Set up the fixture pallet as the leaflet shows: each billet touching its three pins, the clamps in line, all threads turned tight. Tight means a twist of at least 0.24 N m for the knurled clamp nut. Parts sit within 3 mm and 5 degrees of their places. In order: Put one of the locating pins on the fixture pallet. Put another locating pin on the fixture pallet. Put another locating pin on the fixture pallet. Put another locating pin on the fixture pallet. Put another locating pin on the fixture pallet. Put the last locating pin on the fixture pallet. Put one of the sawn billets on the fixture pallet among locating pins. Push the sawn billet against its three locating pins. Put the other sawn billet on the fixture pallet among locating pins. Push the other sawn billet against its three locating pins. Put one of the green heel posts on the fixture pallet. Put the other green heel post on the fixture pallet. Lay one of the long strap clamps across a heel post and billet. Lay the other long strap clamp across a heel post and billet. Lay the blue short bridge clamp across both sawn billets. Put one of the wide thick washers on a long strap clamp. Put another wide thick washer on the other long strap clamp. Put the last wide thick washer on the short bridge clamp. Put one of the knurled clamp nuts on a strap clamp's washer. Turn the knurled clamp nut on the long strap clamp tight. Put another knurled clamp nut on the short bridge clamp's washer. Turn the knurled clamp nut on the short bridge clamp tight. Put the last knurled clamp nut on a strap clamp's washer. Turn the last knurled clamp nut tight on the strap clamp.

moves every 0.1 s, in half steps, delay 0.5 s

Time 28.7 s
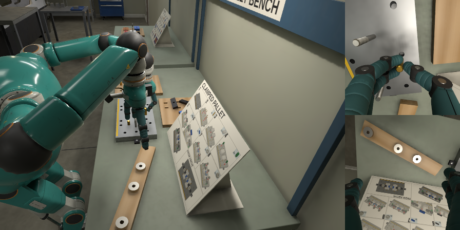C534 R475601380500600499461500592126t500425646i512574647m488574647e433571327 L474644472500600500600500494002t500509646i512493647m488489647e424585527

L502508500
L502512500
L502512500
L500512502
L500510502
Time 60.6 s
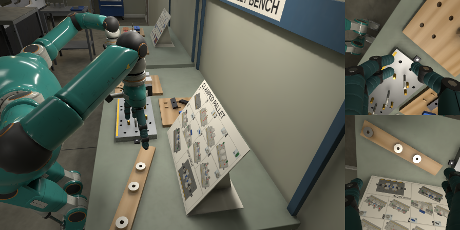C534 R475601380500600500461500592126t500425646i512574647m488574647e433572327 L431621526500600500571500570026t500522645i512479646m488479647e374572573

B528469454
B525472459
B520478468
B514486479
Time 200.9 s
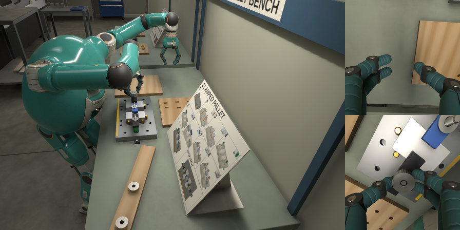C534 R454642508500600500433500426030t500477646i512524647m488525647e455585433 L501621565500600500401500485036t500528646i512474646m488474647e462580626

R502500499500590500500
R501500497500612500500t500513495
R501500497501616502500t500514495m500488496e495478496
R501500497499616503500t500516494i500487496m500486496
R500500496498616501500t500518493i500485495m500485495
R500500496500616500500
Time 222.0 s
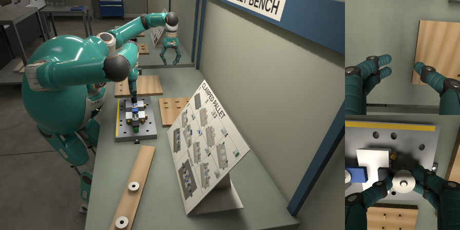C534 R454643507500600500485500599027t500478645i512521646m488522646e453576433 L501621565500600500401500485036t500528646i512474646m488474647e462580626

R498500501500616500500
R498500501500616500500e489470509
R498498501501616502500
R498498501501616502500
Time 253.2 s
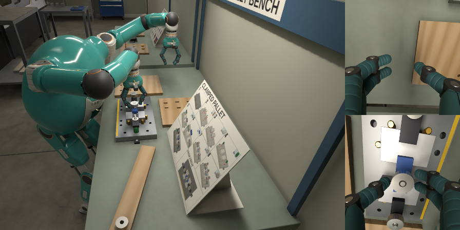C534 R458642482500600500410500455039t500472645i512527647m488527646e444581409 L501621565500600500401500485036t500528646i512474646m488474647e462581626

Rt500505500
Rt500505500i500494500m500496500
Rt500505500i500494500m500496500
Rt500499500i500494500m500496500
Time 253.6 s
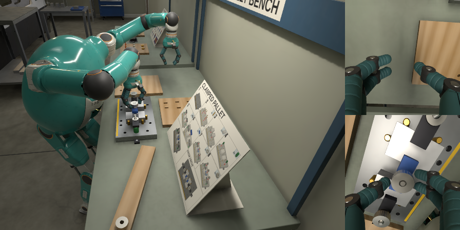C534 R458642482500600500421500439039t500472645i512527647m488527646e444582409 L501621565500600500401500485036t500528646i512474646m488474647e462580626

Rt500501499i500498499m500499500
Rt500509497i500494497m500495498
Rt500517494i500489496m500490497
R500500500500508500500t500521493i500485495m500487496
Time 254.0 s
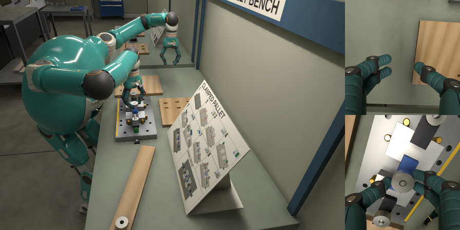C534 R458642482500600500421500439030t500476646i512522647m488524646e444582409 L501621565500600500401500485036t500528646i512474646m488474647e462580626

R500500500500546500500t500520493m500487496
R500500500500590500500
R499500498500612500500i500485495m500486496e496480500
R499500498500616500500
R499500498500618500500
R501500497500618500500e494482499
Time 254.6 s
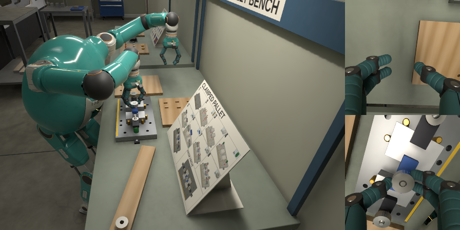C534 R458642482500600500419500441026t500477645i512520646m488522646e444582409 L501621565500600500401500485036t500528646i512474646m488474647e462580626

R501500497500616500500
R499500498500616500500
R499500498500616500500e495478503
R499500498500618500500
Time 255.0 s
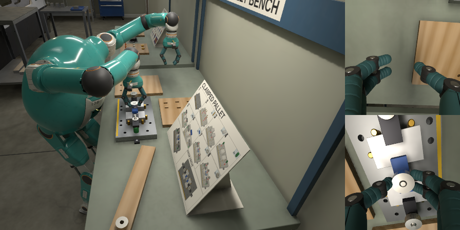C534 R458642482500600500401500511026t500478645i512520646m488521646e443579409 L501621565500600500401500485036t500528646i512474646m488474647e462581626

R499500498500618500500
R499498498500618500500e494478501
R499500498500616500500
R499500498500616500500
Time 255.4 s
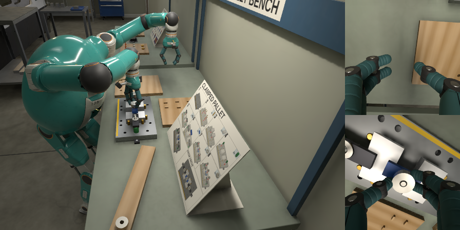C534 R458642482500600500443500582026t500478645i512520646m488522646e443576409 L501621565500600500401500485036t500528646i512474646m488474647e462580626

R499500498500616500500e494478506
R499500498500616500500
R499500498500618500500e493474507
R499500498501618502500
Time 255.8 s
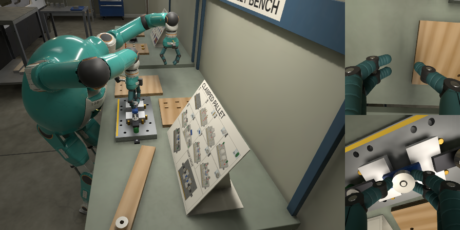C534 R458642482500600500526500596026t500478645i512521647m488522646e441571410 L501621565500600500401500485036t500528646i512474646m488474647e462581626

R500500500501618502500
R500500500500618500500e493472511
R500500500500616500500
R500500500500608500500
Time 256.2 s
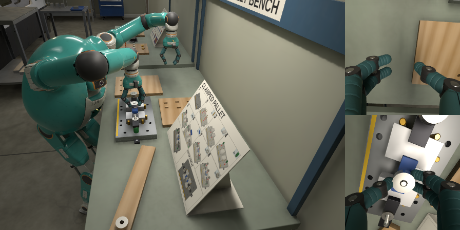C534 R457642482500600500594500534026t500478645i512521647m488522646e440565412 L501621565500600500401500485036t500528646i512474646m488474647e462580626

R499500498500570500500
hold
hold
hold
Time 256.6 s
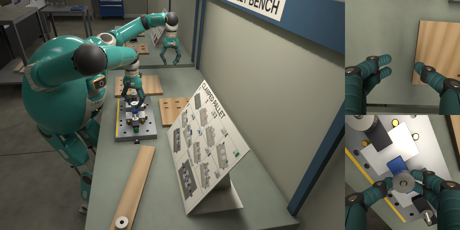C534 R457642482500600500587500450026t500478645i512521647m488522646e439560414 L501621565500600500401500485036t500528646i512474646m488474647e462581626

R500500500500500500500
hold
hold
hold
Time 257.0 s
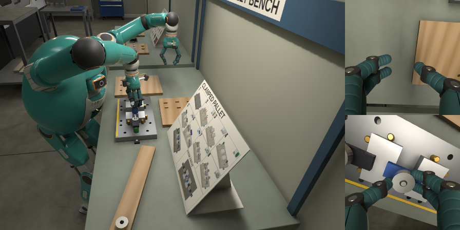C534 R457643482500600500559500419026t500478645i512521647m488522646e438559415 L501621565500600500401500485036t500528646i512474646m488474647e462581626

R499500498500498500500t500511496i500490497m500491497
R499500498500492500500t500502500i500498500m500498500
R499500498499474503500t500499500i500501500m500501500
R499500498499454503500t500498500i500503500m500503500
R499500498500426500500t500497500i500504500m500504500
R499500498502402499500t500496500i500505500m500505500e503518489
R499500498500390500500m500503500
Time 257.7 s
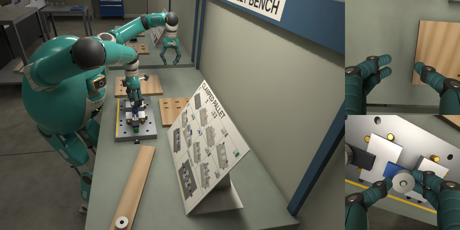C534 R457642482501600500561500421027t500477645i512521647m488522647e439559415 L501621565500600500401500485036t500528646i512474646m488474647e462581626

R499500498500388500500
R502500499500390500500e505520492
R502500499499388498500
R502500499500388500500
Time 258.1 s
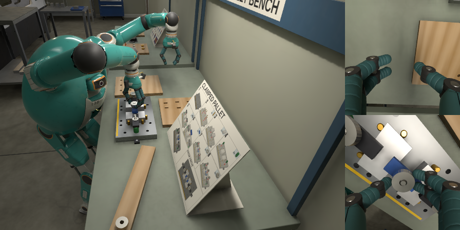C534 R457642482500600500588500452034t500474646i512525647m488525647e439562414 L501621565500600500401500485036t500528646i512474646m488474647e462581626

R499500498500390500500e506520494
R502500499500390500500
R502500499500388500500
R503502501500388500500e505518497
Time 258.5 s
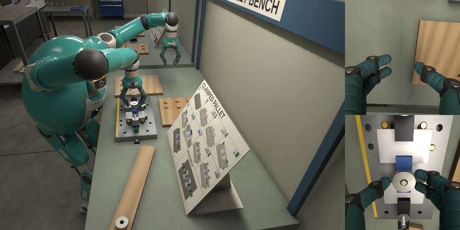C534 R457642481500600500595500531039t500472646i512528647m488527647e440566412 L501621565500600500401500485036t500528646i512474646m488474647e462581626

R501500502499388498500
R501500502499388498500
R500500500500388500500e503516498
R500500500500390500500
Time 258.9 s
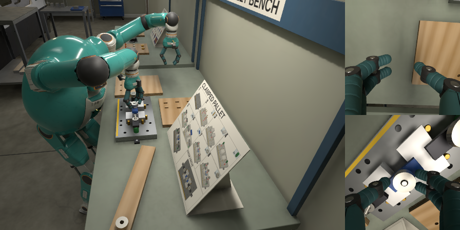C534 R458642481500600500542500591039t500471646i512528647m488527647e441571410 L501621565500600500401500485036t500528646i512474646m488474647e462581626

R501500502500388500500
R501502502500388500500e506518501
R501500502500390500500
R500500500499390498500
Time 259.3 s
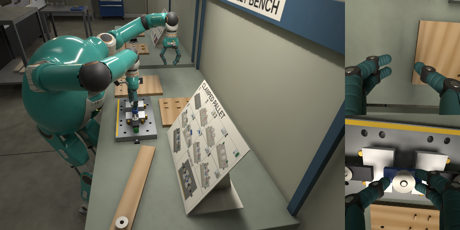C534 R458642481500600500461500592039t500471646i512528647m488527647e442575409 L501621565500600500401500485036t500528646i512474646m488474647e462581626

R499500503500388500500e504510502
R498500501500388500500
R498500501500396500500
R498502501500434500500
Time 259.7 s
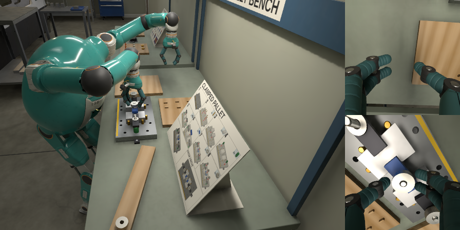C534 R458642482500600500406500534039t500471646i512528647m488527647e443578409 L501621565500600500401500485036t500528646i512474646m488474647e462581626

hold
R500500500500496500500
hold
hold
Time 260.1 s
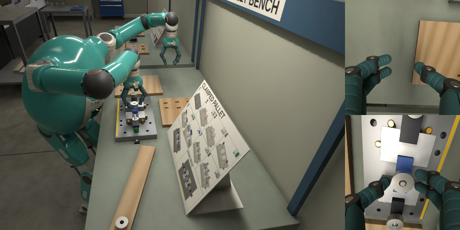C534 R458642482500600500411500455039t500471646i512528647m488527647e444581409 L501621565500600500401500485036t500528646i512474646m488474647e462580626

Rt500505500i500495500m500496500
Ri500494500m500495500
Rt500506500i500494500m500495500
Rt500500499i500494500m500495500
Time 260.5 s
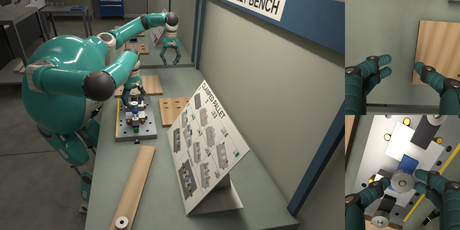C534 R458643482500600500422499438039t500471646i512528647m488527647e444583409 L501621565500600500401500485036t500528646i512474646m488474647e462581626

R500500500i500493500m500495500
Ri500499499m500495500
Rt500506499i500496498m500498499
Rt500515496i500491496m500493497
Rt500521493i500485495m500488495
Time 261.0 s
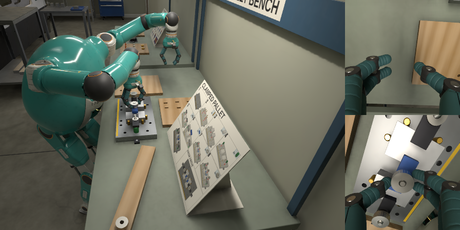C534 R458642482500600500421499438031t500475646i512523647m488523647e444583409 L501621565500600500401500485036t500528646i512474646m488474647e462581626

Rt500517494
R500498500500508500500t500513496i500488496m500490497
R500498500500548500500
R502498499500590500500e497482502
R502498499500612500500
R502498499500618500500
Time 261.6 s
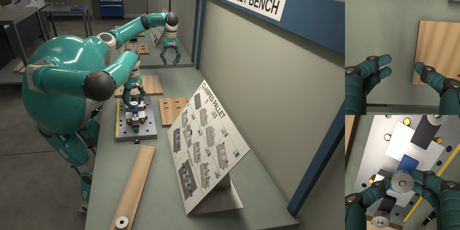C534 R458643482499600500421499438027t500476645i512521647m488520646e444583409 L501621565500600500401500485036t500528646i512474646m488474647e462581626

R501500497500618500500t500515495i500486496m500489496e496484500
R501500497500616500500t500517494i500485495m500487496
R499498498500616500500t500519493i500483494m500485495e495478503
R499498498500618500500
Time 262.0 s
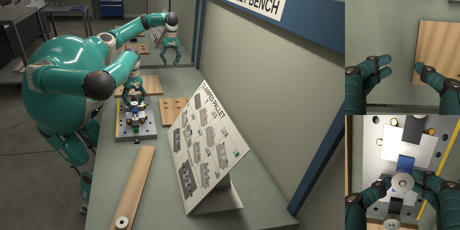C534 R458643482499600500402499478027t500476645i512521647m488520646e444580409 L501621565500600500401500485036t500528646i512474646m488474647e462581626

R499498498500618500500
R499498498500616500500m500486495e495478503
R499498498500616500500
R499498498501618502500
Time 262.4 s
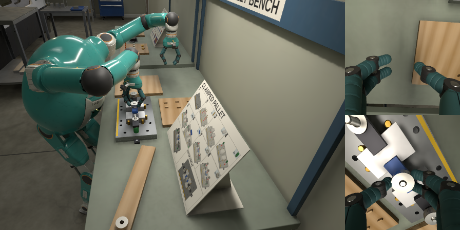C534 R458643482500600500414500551027t500477645i512521647m488520646e443578409 L501621565500600500401500485036t500528646i512474646m488474647e462581626

R499498498501618502500t500516494i500484495m500487495e494476506
R499498498500616500500t500518493i500483494m500486495
R498498501500616500500
R500498500500616500500
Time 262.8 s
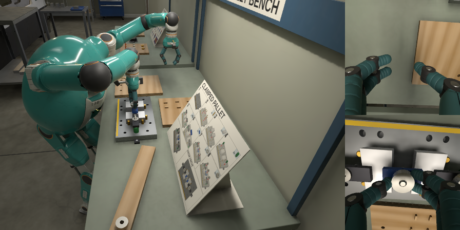C534 R458643482500600500482500598027t500477645i512521647m488520646e442574410 L501621565500600500401500485036t500528646i512474646m488474647e462581626

R500498500500616500500e495478508
R500498500500618500500t500513496i500487496m500490497
R500498500500618500500t500515495i500486495m500489496e493472511
R500498500501616502500t500517494i500485495m500487496
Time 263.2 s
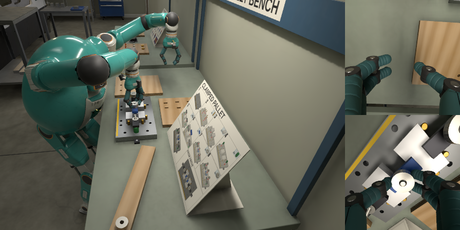C534 R458643482500600500564500577027t500477645i512521647m488520646e441570411 L501621565500600500401500485036t500528646i512474646m488474647e462581626

R500498500500616500500t500515495i500486496m500489496
R500498500500608500500t500513495i500487496m500490496e492474510
R500498500500568500500t500514495
R500498500500526500500t500513496i500488496m500491497
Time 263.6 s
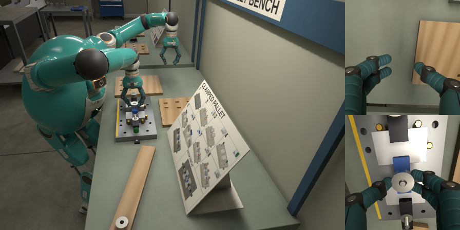C534 R458643482500600499600500502027t500477645i512521647m488520646e440566412 L501621565500600500401500485036t500528646i512474646m488474647e462580626

hold
hold
hold
hold
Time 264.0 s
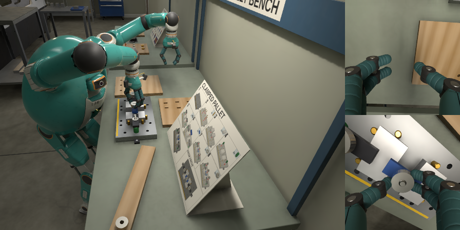C534 R458643482499600500563500423027t500476645i512521647m488520646e439560415 L501621565500600500401500485036t500528646i512474646m488474647e462581626

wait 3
Rt500507498i500494498m500495498
R500496500500494500500t500499500i500499500m500499500
R500496500500476500500t500498500i500501500m500501500
R500498500500454500500t500498500i500503500m500503500
R500500500500426500500t500497500i500504500m500504500
R500502500500402500500t500497500m500504500e505516492
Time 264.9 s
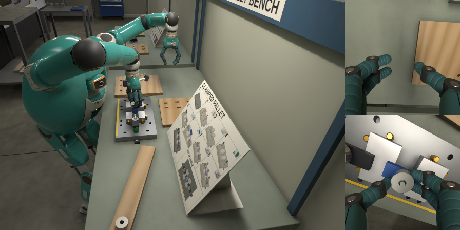C534 R458643482499600500560500420027t500476645i512521647m488520646e439560415 L501621565500600500401500485036t500528646i512474646m488474647e462581626

R500500500500392500500t500499500
R499500498500388500500i500503500m500503500
R500502500500388500500i500502499
R500500500500390500500e504518491
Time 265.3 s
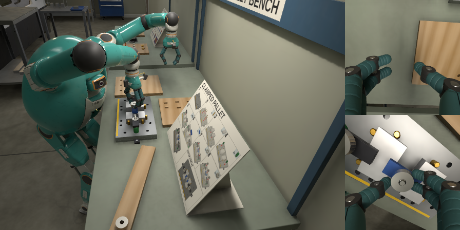C534 R458642482499600500578500437032t500473646i512523647m488522646e439561414 L501621565500600500401500485036t500528646i512474646m488474647e462581626

R500500500500390500500m500501500
R500500500500388500500
R500500500500388500500e504516495
R502500499500390500500
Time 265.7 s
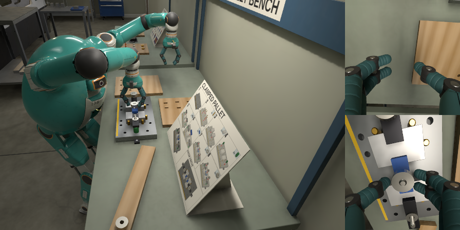C534 R458642482499600500599501511038t500472646i512527647m488526647e440565412 L501621565500600500401500485036t500528646i512474646m488474647e462581626

R502500499499390498500
R500500500499388498500e504518495
R498500501500388500500
R501500502500390500500e503514498
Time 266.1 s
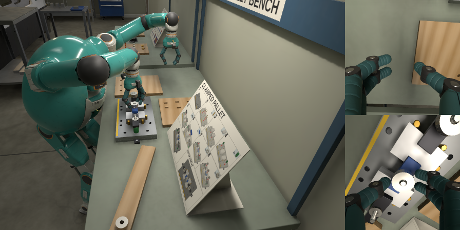C534 R458642482499600500559500580039t500472646i512527646m488527647e441570411 L501621565500600500401500485036t500528646i512474646m488474647e462581626

R501502502500388500500
R500500500500388500500
R500500500500390500500e503516498
R500500500500390500500
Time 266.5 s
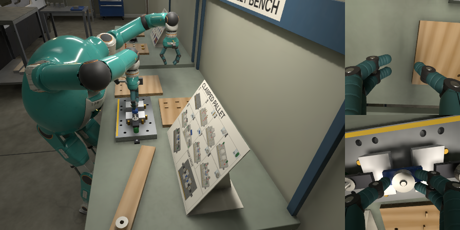C534 R458642482500600500482500598039t500472646i512528646m488527647e442574410 L501621565500600500401500485036t500528646i512474646m488474647e462581626

R501500502500388500500
R501500502500388500500e504512502
R500500500499390498500
R498500501501398497500
